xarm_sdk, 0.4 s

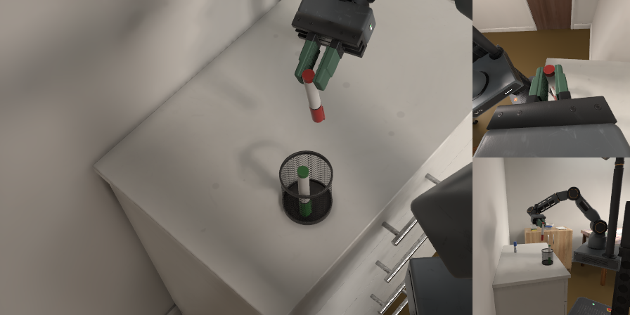R 367 316 270, -80 46 -38, 50 87 -1, 15. Camera -203 352 994, 53 8 -85, -2 -99 -11
arm.set_servo_cartesian([367.2, 315.8, 270.3, -178.4, -67.7, 148.6])
arm.set_gripper_position(139)

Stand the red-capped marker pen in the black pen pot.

arm.set_servo_cartesian([337.9, 320.9, 271.8, -178.9, -77.5, 149.1])
arm.set_gripper_position(4)
